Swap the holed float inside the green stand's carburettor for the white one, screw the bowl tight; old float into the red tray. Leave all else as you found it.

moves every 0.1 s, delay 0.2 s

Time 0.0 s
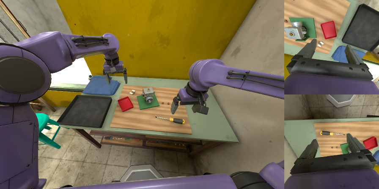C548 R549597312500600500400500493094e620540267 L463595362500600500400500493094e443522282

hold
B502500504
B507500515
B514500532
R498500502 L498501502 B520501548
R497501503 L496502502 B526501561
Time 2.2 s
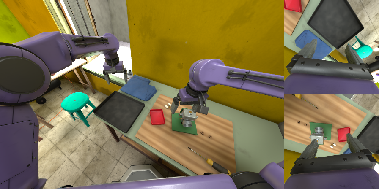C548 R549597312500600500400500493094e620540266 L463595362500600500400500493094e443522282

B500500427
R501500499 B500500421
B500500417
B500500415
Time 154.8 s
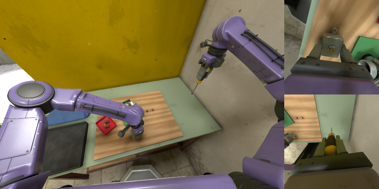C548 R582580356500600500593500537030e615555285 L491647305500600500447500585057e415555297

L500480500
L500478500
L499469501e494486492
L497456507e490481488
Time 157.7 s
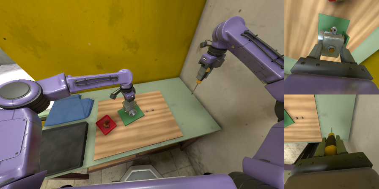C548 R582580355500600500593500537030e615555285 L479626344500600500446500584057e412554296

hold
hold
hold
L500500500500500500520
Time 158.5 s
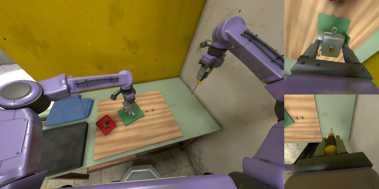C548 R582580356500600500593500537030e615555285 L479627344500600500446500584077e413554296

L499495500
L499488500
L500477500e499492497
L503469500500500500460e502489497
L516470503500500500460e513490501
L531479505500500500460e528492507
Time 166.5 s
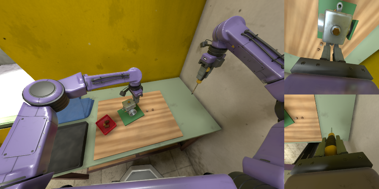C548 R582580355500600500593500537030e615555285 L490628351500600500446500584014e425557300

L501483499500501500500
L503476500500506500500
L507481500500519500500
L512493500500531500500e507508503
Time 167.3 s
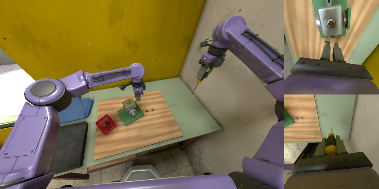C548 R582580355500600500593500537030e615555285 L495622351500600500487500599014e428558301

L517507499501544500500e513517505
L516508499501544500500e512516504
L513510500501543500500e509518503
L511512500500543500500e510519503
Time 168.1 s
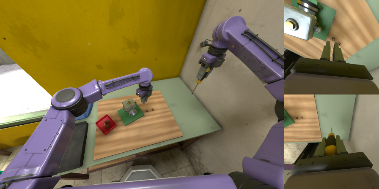C548 R582580356500600500593500537030e615555285 L504630351500600500581500559014e435571303

L507517499500543500500e507520500
L507516500500543499500
L506517500500544500500
L507516500500544500500
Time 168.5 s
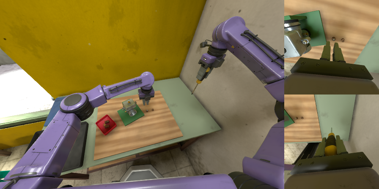C548 R582580356500600500593500537030e615555285 L507636351500600500599500510014e438578303

L507517499500544500500e508518498
L506519499500540499500e506519498
L504523500501531499500e505520498
L503524500501520500500
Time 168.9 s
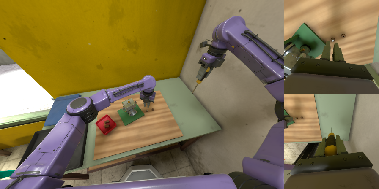C548 R582580356500600500593500537030e615555285 L509642351500600499591500458014e441583303

L502518500501510500500
L501509500500504500500
hold
hold
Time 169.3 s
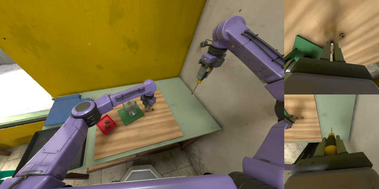C548 R582580356500600500593500537030e615555285 L510648351500600500582500442014e442588302

hold
L500502499
L501505499
L501509499
L501512499
L501511499
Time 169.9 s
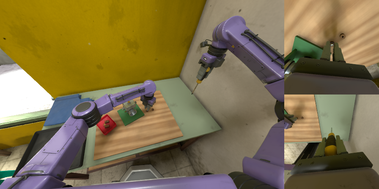C548 R582580356500600500593500537030e615555285 L510650351500600500582500442014e442588302

L500509499
hold
hold
hold
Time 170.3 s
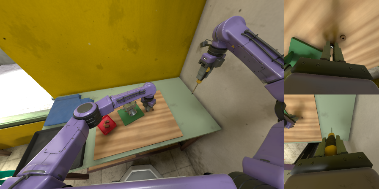C548 R582580355500600500593500537030e615555285 L510653351500600500582500442014e443590302

L500500500500499500486
hold
hold
hold
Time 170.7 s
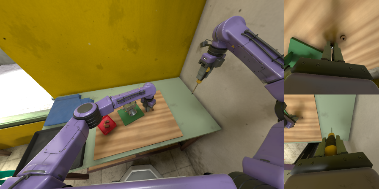C548 R582580356500600500593500537030e615555285 L510654351500600500582500443008e443590302

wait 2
L500494500
L500488500
L500478500e498492502
L500472500e497489502
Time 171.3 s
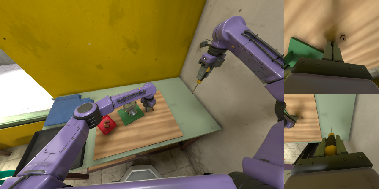C548 R582580355500600500593500537030e615555285 L510652351500600500582500443008e443589302

L500468500e497487502
L499468500e498484503
L500471499e498485502
L500475500e498487501
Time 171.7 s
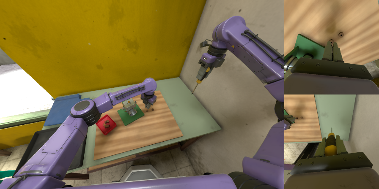C548 R582580356500600500593500537030e615555285 L510642351500600500582500443008e442584303

L500485500500496500500e500492501
L499491500500491500500e500494501
L499484500500485500500e499488501
L499471500500480500500e498480501
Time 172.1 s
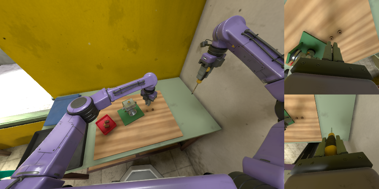C548 R582580356500600500593500537030e615555285 L510635351500600500584500446008e441581303

L497463499500474500500e495476501
L494464497500469500500e492476500
L489468495500464500500
L486472495500460500500
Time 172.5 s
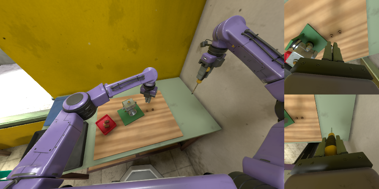C548 R582580356500600500593500537030e615555285 L509624350500600500596500473008e440574303

L483475494499457500500
L481478494499457500500e481476496
L478484492499457500500e477481495
L475490491500457500500
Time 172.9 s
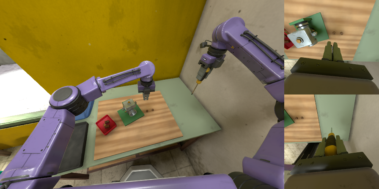C548 R582581355500600500593500537030e615556285 L504616349500600500597500523008e434564303

L472495491500456500500
L471498490500456500500
L471500490499457500500e472485490
L471500490499457500500e473486489
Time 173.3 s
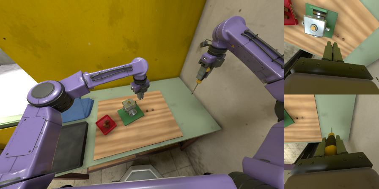C548 R582580356500600500593500537030e615555285 L495613345500600501572499569008e424557300

L470500490499457500500e474486488
L470500489500457500500e474484486
L470500489500457500500e475484485
L470499489500457500500e477484484
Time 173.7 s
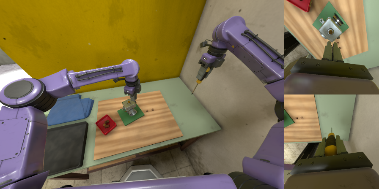C548 R582580355500600499593500537030e615555285 L485613342500600500528499596008e414552296

L470500490499456500500e478485483
L471501490499457500500e479487483
L473506491499461500500e482491486
L477513492499467500500
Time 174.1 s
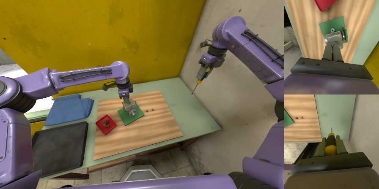C548 R582580356500600500593500537030e615555285 L475613339500600501481499598008e408548291

L485523495499479500500
L493528497500489500500
L499522499
L500512500
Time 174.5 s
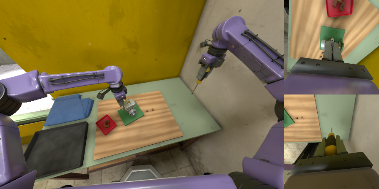C548 R582580356500600500593500537030e615555285 L468619336501600500447500585008e402546287

hold
hold
L500500500
hold
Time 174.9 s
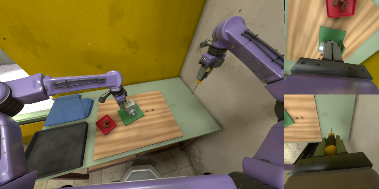C548 R582580356500600500593500537030e615555285 L468623336500600500446500584008e402547288

hold
L500500500
L499501500
L499503501
L499504502
L499505502
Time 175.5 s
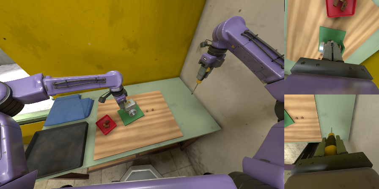C548 R582580356500600500593500537030e615555285 L468623336500600500446500584008e402548288

L499506501
L499506500
L500506500
L500506500e500506502
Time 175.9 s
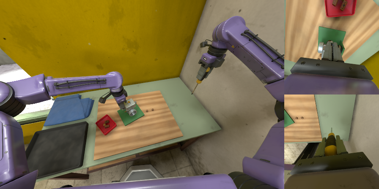C548 R582580356500600500593500537030e615555285 L468625337500600500446500584008e402549288

L500507500
L499506500
L499504500
hold
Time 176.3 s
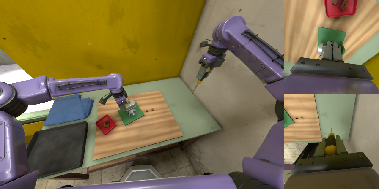C548 R582580355500600500593500537030e615555285 L468627337500600500446500584008e402550289

hold
L500501500
hold
hold
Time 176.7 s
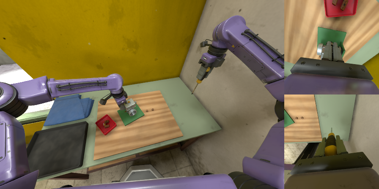C548 R582580356500600500593500537030e615555285 L467628337500600500446500584008e402550289

hold
R491500499500497500500 L500500500500500501510
R479500499500492500500 L500498500500500501506
R462500498500486500500 L500493500
R450500497500482500500 L499484500500500500540
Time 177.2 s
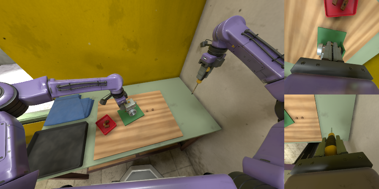C548 R580580355500600500592500539030e614555286 L468628337500600500446500584018e402550289

R442501496500479500500 L499471499500500499540
R441501496500478500500 L497463499501501498540e492488490
R441501497500478501500e475500522 L490469499503504493529
R441501497500478501500e472502523 L482482500505507487500
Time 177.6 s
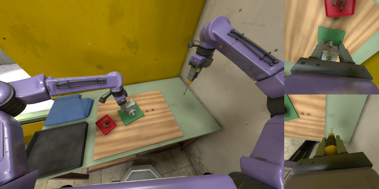C548 R563580354501600500581500558030e608553291 L467621337500600500446500584054e402546287

R440501497500479501500 L475493500507509483500
R439501497500479500500 L473496500507510481500
R440501496500478500500 L473496499508510481500
R441501496500478500500 L474496499508510481500
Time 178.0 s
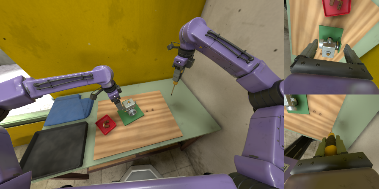C548 R542581353500600499563500577030e597553299 L461615337516599506454502589085e387552278

R442501496500478501500e459503519 L474496499508510481500
R441501497500478501500e456506518 L474496499507510481500
R441502497501478501500 L473496498507510481500
R441502497501478500500 L475495498507509481500
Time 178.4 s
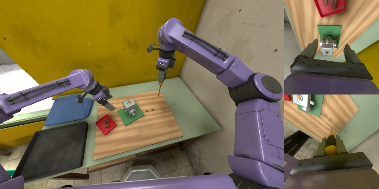C548 R524581352501600499543500590030e587553304 L453614337536592511464503593085e377560268

R442501496501479500500 L479496498506508484500
R444501496500479500500 L485496499505506488500
R453501497500482501500 L491498499503504493500
R466501499500487501500 L496499500
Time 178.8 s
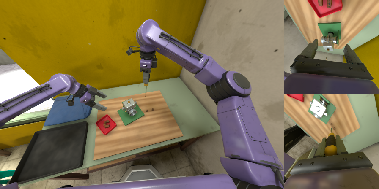C548 R501582351501600500515500599030e565555309 L444612336559580514476501597085e370568255

R481500500501493501500
R492499500e490504501
hold
R500500500500500500500
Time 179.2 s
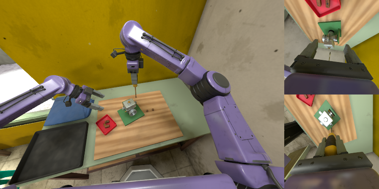C548 R489582350500600499500501600030e557555309 L442612336563576514479500598085e370568253

hold
hold
R500499499
R501500499
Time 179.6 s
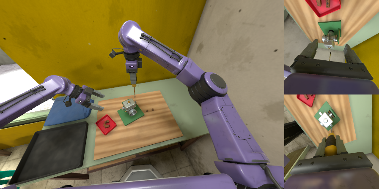C548 R489583350500600500499500600030e556556310 L442612336563577514479500598085e370568253

R501507499
R500516499
R500523499
R500524500
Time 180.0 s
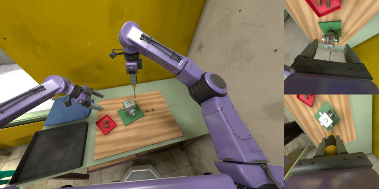C548 R489584350500600500499500600030e556557310 L442612336563577514479500598085e370568253

R501519500
R500513499
R500507499
R500504499
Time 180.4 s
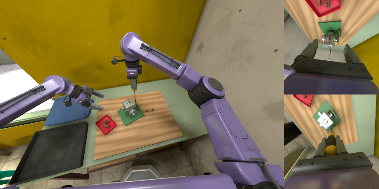C548 R489592350500600500499500600030e559562311 L442612336563577514479500598085e370568253

R500502500
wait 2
R500500500500512500500
R500500500500525500500e502494499
R500500499500535500500
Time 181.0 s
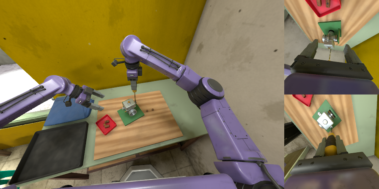C548 R489593350500600500499500600030e559563311 L442612336563577514479500598085e370568253

R500500499500539500500
R500501499500549500500
R500501499499561500500e503481495
R500501499499569500500
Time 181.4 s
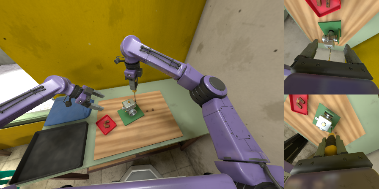C548 R489593350500600500540500592030e560558310 L442612336563577514479500598085e370569253

R499501499499573500500e499478494
R499501499499573500500
R499501499499574499500e496477492
R499501499499573499500
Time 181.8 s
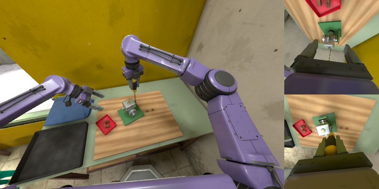C548 R488593350500600500595500532030e560550308 L442612336563577514479500598085e370568253

R498501499499573499500e494479490
R499501499499573500500
R499501500499574500500
R499501500499574500500e491480489
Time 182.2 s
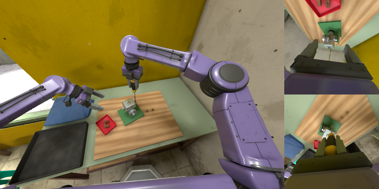C548 R488593350500600500584500446030e559542305 L442612336563577514479500598085e370569253

R499501500499573500500
R499501500499573500500
R499501500499573500500e488483487
R500501500499574500500
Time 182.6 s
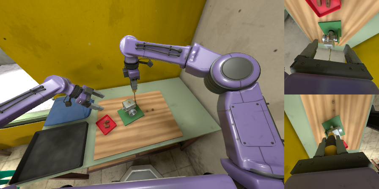C548 R488593350500600500521500402030e556536302 L442612336563577514479500598085e370568253

R500501500499573500500
R500501500499573500500e485486486
R500501500500573500500
R500501499500574500500
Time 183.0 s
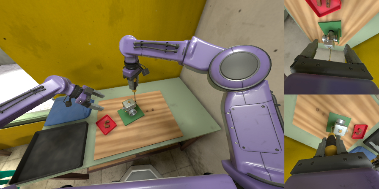C548 R488593351500600500429500430030e550529295 L442612336563577514479500598085e370569253

R500501499500574500500e483489485
R500501499500573500500
R500501499500573500500
R500501499500573500500
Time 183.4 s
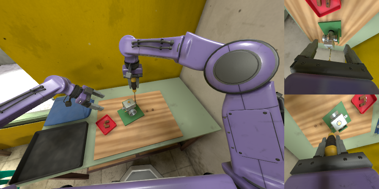C548 R488593351500600500401500512030e544524290 L442612336563577514479500598085e370569254

R500500499500573500500e484494487
R500500499500573500500e489496491
R501501499500569500500
R501500499500549500500
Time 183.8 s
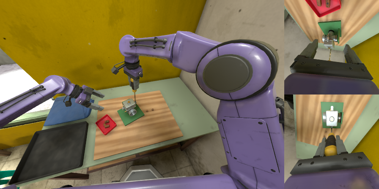C548 R489593350500600500438500579030e539522285 L442612336563577514479500598085e370568253

R500500499500525500500
hold
hold
hold
